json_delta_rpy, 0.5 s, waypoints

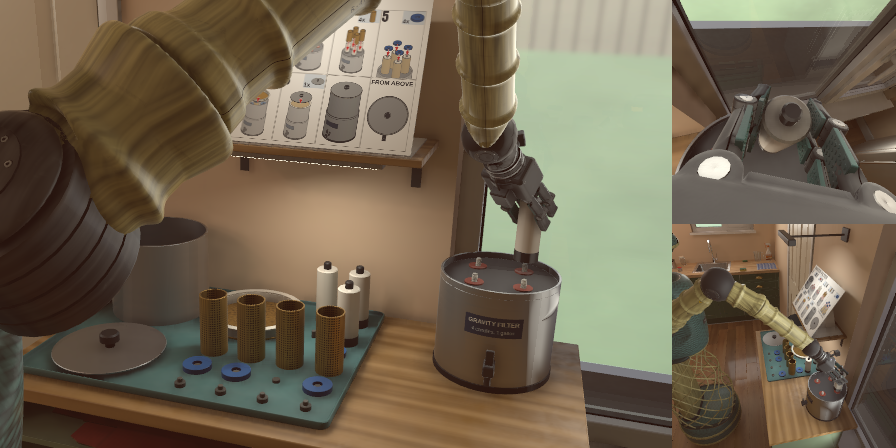R 965 -500 292, 68 -29 -67, -40 -92 -1, 42. Base. Camera -293 -593 631, 89 33 -30, 36 -93 3

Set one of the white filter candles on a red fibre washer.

{"arm": {"position": {"x": 1.4, "y": -1.9, "z": -19.0}, "rotation": {"roll": 0.4, "pitch": -0.3, "yaw": 0.0}, "grip": 0.27}}
